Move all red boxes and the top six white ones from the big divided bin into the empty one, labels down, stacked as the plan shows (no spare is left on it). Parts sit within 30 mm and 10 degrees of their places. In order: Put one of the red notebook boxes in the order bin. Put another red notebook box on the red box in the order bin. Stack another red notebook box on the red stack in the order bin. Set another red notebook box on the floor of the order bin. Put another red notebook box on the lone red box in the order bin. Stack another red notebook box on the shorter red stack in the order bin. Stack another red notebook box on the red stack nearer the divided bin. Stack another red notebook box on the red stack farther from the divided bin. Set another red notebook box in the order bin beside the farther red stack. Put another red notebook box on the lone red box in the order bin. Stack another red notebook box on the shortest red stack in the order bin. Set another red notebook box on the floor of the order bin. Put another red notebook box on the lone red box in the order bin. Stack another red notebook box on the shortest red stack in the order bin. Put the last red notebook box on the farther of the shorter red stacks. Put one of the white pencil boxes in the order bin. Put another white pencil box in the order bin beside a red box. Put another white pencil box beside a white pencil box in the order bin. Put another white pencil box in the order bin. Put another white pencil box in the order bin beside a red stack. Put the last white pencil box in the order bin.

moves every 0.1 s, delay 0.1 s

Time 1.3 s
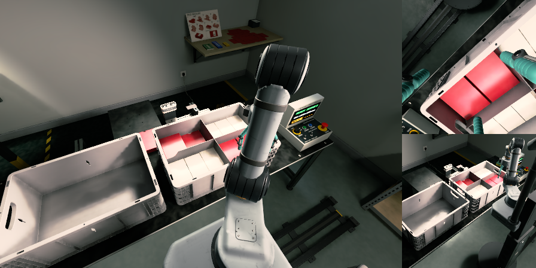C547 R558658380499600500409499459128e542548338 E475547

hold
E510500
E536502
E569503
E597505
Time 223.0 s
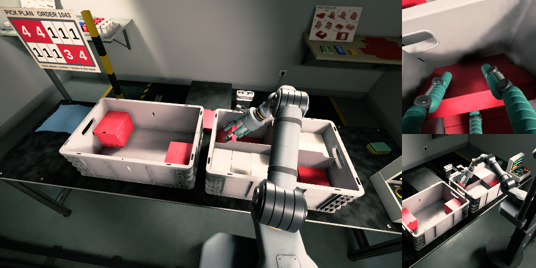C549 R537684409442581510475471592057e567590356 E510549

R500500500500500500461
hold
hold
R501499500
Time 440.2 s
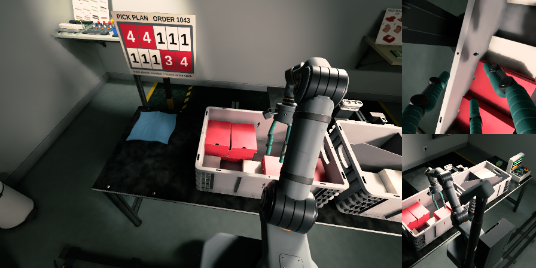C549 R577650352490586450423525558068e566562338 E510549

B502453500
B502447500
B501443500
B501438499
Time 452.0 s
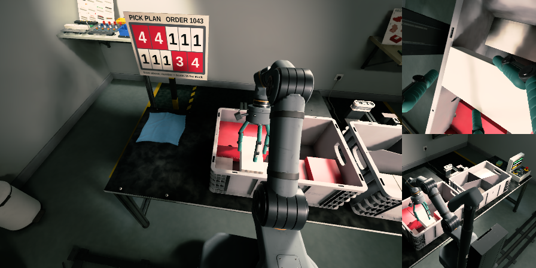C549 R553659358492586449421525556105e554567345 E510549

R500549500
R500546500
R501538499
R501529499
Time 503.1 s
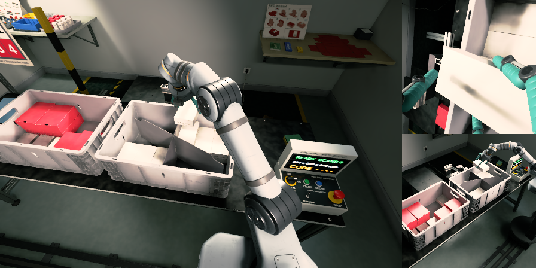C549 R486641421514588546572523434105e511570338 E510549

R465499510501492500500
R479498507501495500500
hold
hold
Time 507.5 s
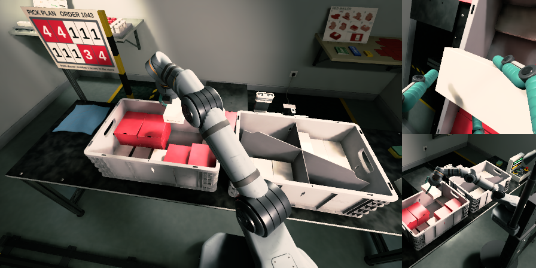C549 R473641425508587548578524443105e501579341 E510549

R501529502
R502542504500499500500
R501547504
R501550504
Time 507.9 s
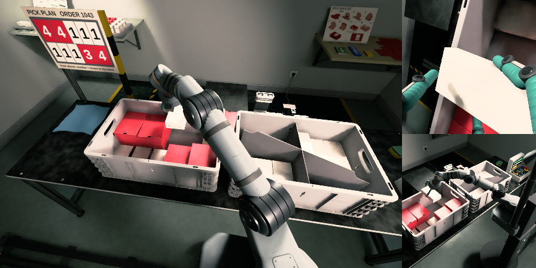C549 R474654427509587549578524443105e501582343 E510549

R499550504
R499551502
R499550500
R500547499
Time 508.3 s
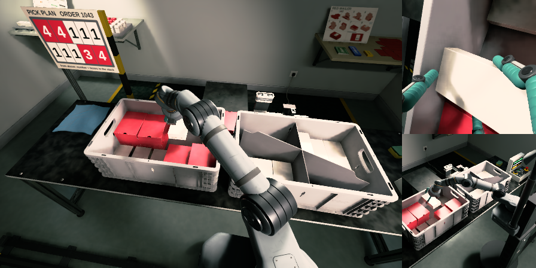C549 R473677428509587549578524443105e500593347 E510549

R500543499
R500535499
R500526499
R500519499
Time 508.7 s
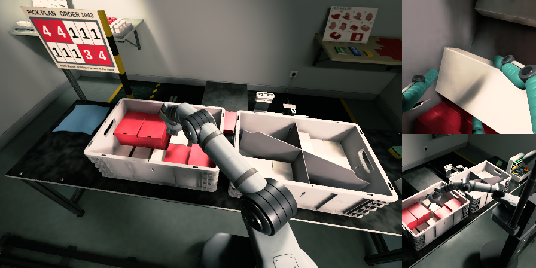C549 R473694428508587549578524443105e499605349 E510549

R499516500
R499515500
R499515499
R500515499
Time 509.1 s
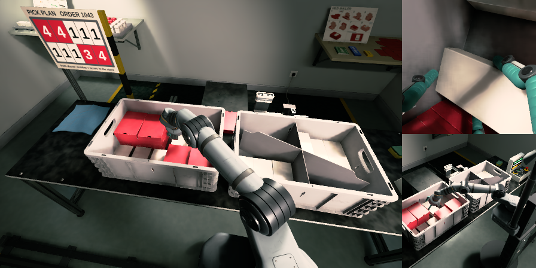C549 R473702429508587548578524443105e498611349 E510549

R500514500
R500508500
hold
hold
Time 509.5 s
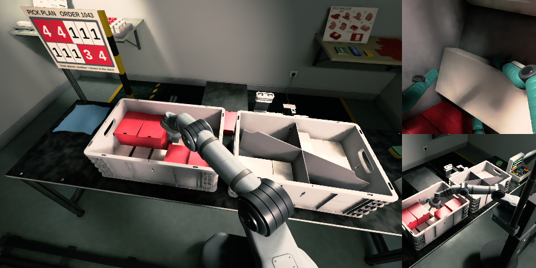C549 R473707428508587548579524443105e497616350 E510549

R500499500
R500500500501500500511
hold
hold
hold
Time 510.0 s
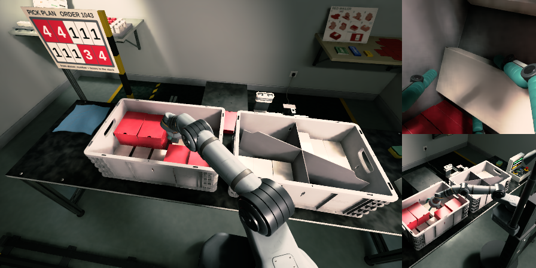C549 R473707429508587549579525443112e497616350 E510549

R500500500500500501500
R502494500500500506500e516491502
R504488500501500512500
R506487500502500515500
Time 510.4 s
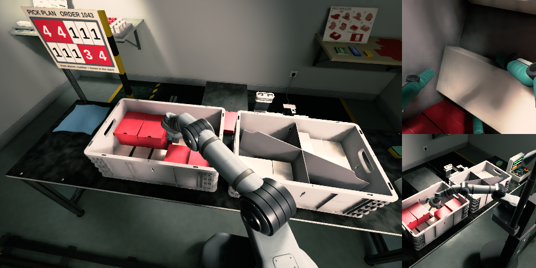C549 R473706429505587550578527443116e500615350 E510549

R505491499502500516500
R504493499502500516500
R504494499501500515500
R503496499501499510500
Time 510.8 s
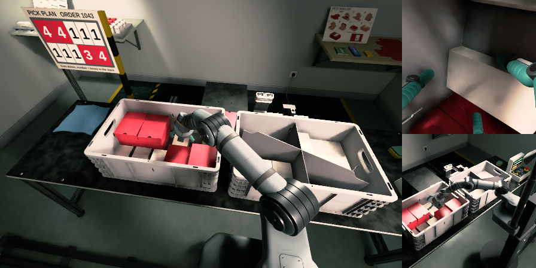C549 R475702429487584553569546445116e513608349 E510549

hold
hold
R499501500499500500500
hold
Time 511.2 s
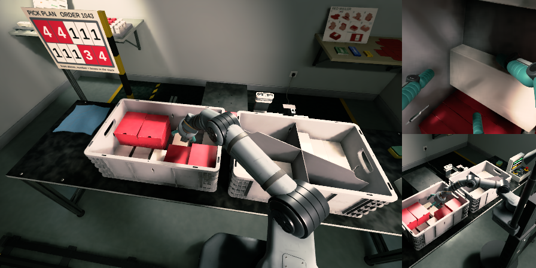C549 R476701428480581554566553446116e518607349 E510549

hold
R498502494500500500460
R495505489500500500460
R493504492500500500460
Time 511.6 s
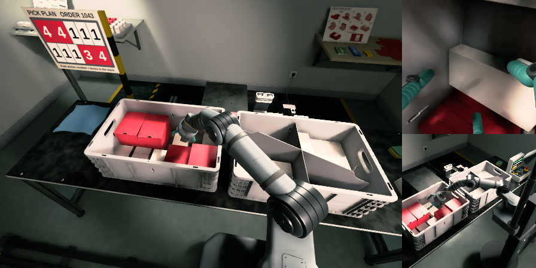C549 R475701427480582554566552445115e518607348 E510549

R492502498500500500460
R491501501500500500465
R491500502
R492499502
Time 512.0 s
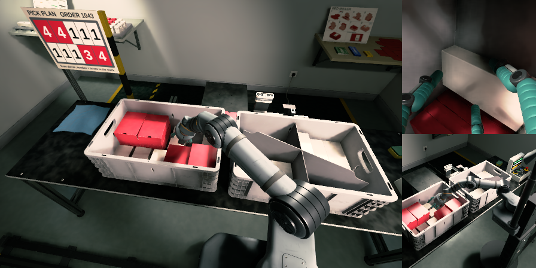C549 R472703425480582554566552445086e516609347 E510549

R493499502
hold
R499500500
R504500499
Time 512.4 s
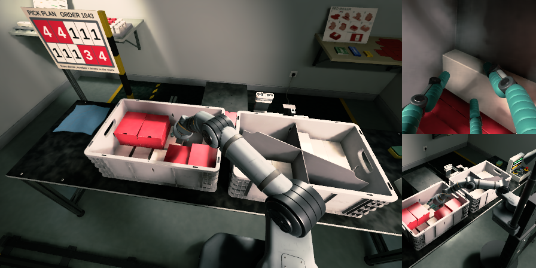C549 R470702426480582554566552445068e514609348 E510549

R507498499
R508486498
R507472496
R506460494499500497500
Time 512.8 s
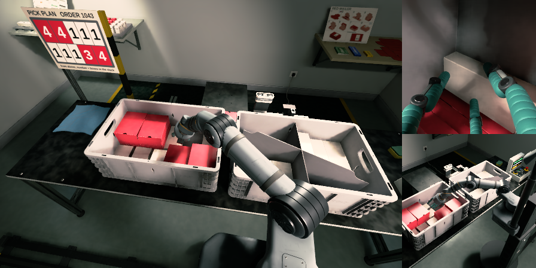C549 R472700426480582554565552445068e516607347 E510549

R506453493499500494500
R504451492498500491500
R505451491498500489500
R505450491498500487500
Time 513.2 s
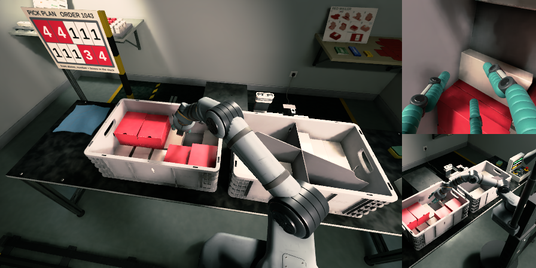C549 R474681423485583553569547445068e516590343 E510549

R507450491498500487500
R509451491497501487500
R515455491498501488500
R528467492499501491500
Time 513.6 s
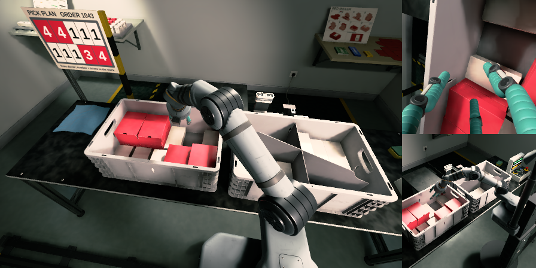C549 R477660419500586550576533444068e512577339 E510549

R543481494499501494500e524484492
R551493496499502497500
R552499497
R548501497
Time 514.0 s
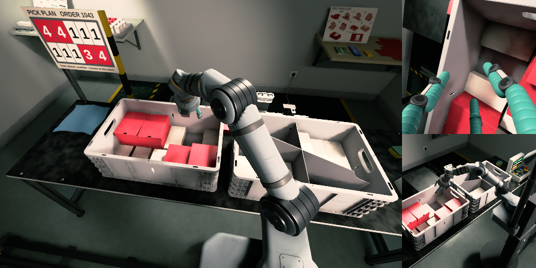C549 R493649416508587549578525443068e521568335 E510549

R545501497499501500500
R537501498
R526501498
R513501498500501500500
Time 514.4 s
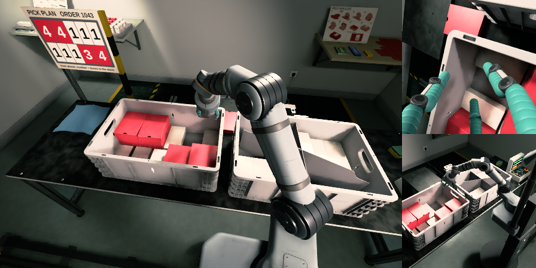C549 R512650415509587549577525442068e534564332 E510549

hold
hold
hold
B500498500
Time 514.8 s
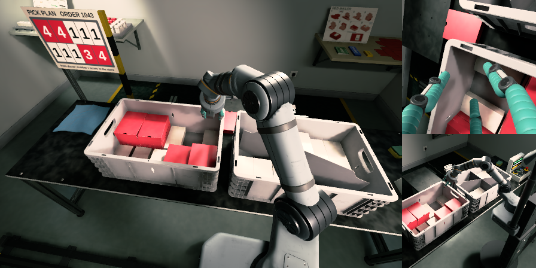C549 R516650414509587549577525441068e536563331 E510549

B501492500
B501484500
B500475500
R502499500500500500500 B501467500
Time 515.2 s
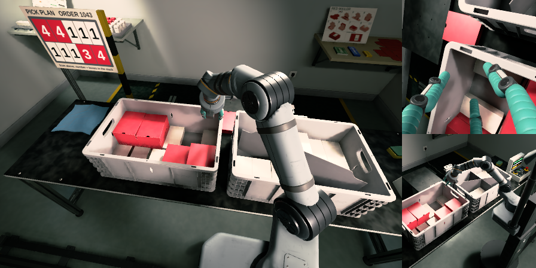C549 R516650414509587549577525441068e537563331 E510549

B501460501
B501453501
B502447500
B502441500
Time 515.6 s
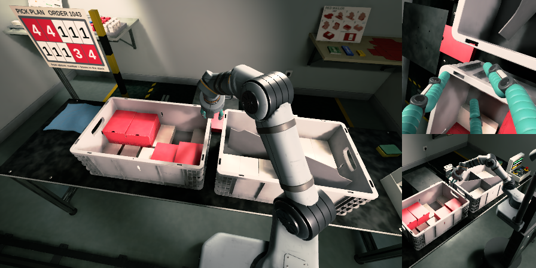C549 R516650414510587549577524441068e536563332 E510549

B501437500
B501434501
B502431501
B502429501
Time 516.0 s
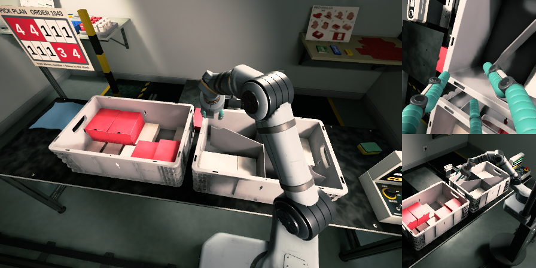C549 R516650414509587549577525441068e536563332 E510549

R501501500 B502429500
B502430500
B501432501
B501434501
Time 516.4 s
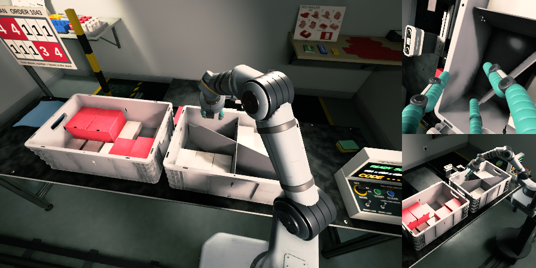C549 R516650414509587549577525441068e536563332 E510549

B502438500
B502442500
B501448501
B501454501
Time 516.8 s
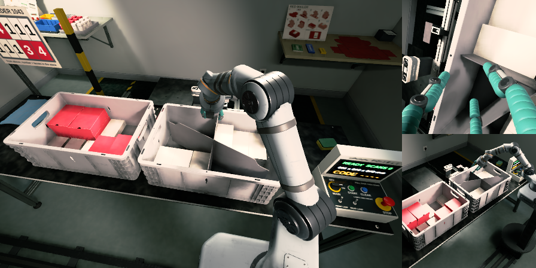C549 R515650414509587549577525441068e535563331 E510549

B501461500
B500468500
B500476500
B501484500
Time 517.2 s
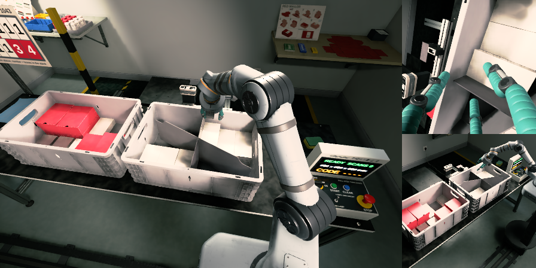C549 R515650414509587549577525441068e535563331 E510549

hold
hold
hold
hold
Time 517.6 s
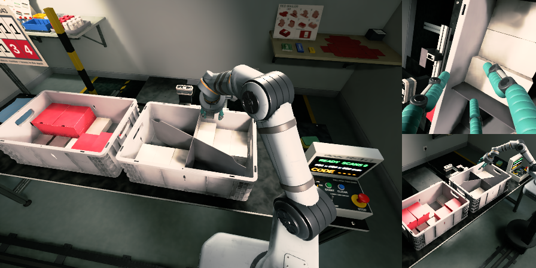C549 R516650414509587549577525441068e536563331 E510549

hold
R502515501500500500540
R502531501500500500540
R503543501500500500540
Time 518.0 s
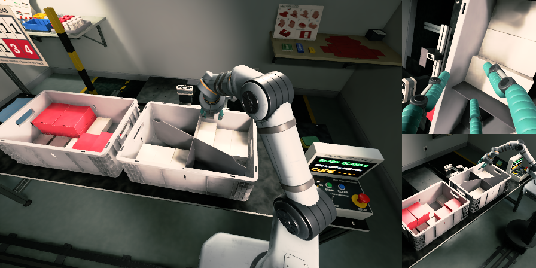C549 R516652414509587549577525441068e536564332 E510549

R505547502500500501540
R505544501500500501539
R502536501
R496523502
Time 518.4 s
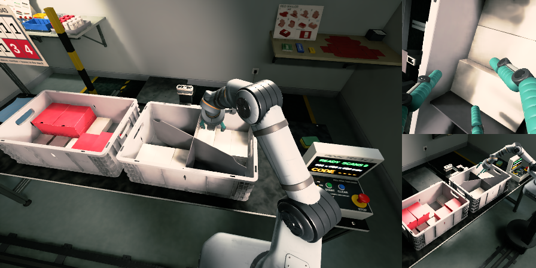C549 R518671415509587549577525441098e534573338 E510549

R490513503
R486505504
R487503504
R488504504501500500500
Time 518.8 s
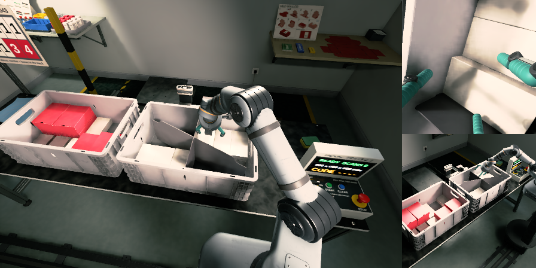C549 R514678416509587549577525441120e531578341 E510549

R491507503
R492509502
R496512501
R497509500
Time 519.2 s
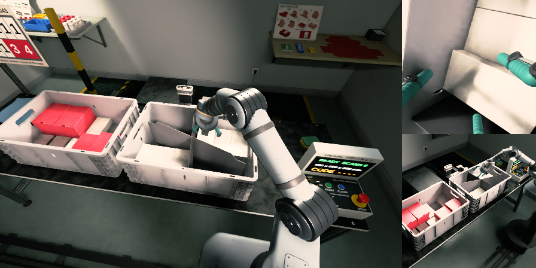C549 R511680418508587549577526441119e529581342 E510549

hold
R499502500
hold
R499501500500501498468
hold
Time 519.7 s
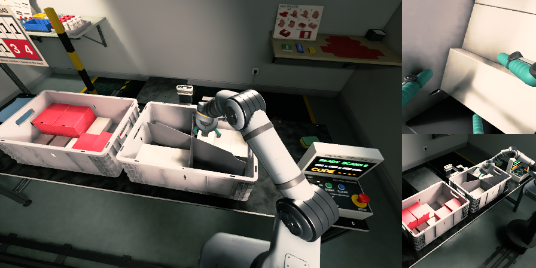C549 R511683418508587549577527441120e529582343 E510549

hold
hold
hold
hold
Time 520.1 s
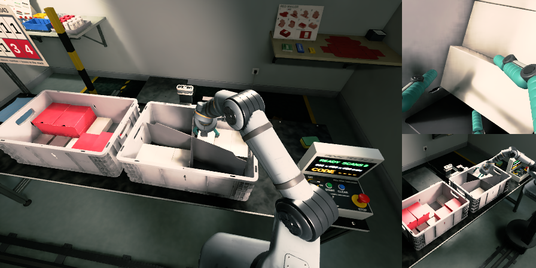C549 R510682418508587549577526441107e529582342 E510549

hold
hold
R503500501
R503493501
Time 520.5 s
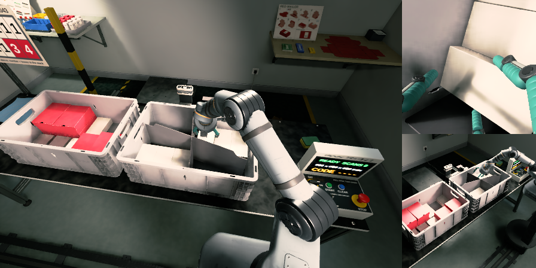C549 R510682418508586550577526441105e528582342 E510549

R504485501
R503472500
R506462498
R508453498
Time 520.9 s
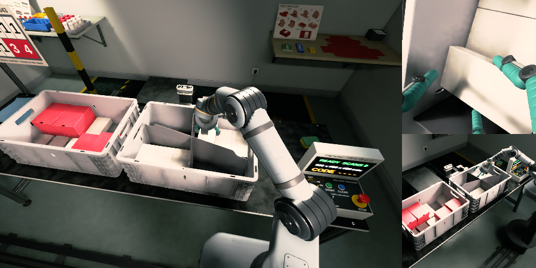C549 R511677417510587549577525441105e529578341 E510549

R510447497
R510444497
R510448497
R508457498
